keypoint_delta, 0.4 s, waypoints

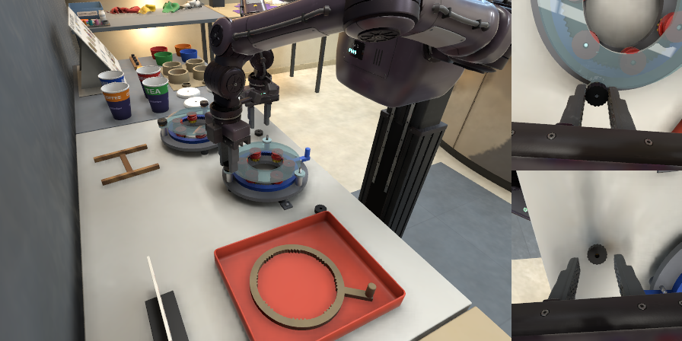R 16 472 906, 0 100 0, -90 0 -43, 42. L -60 437 627, 0 100 0, 65 0 -76, 27. Base. Camera 519, 1 59 81, 100 -1 0

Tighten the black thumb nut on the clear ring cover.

R500500500 L501500499467500508534500494 B500500500
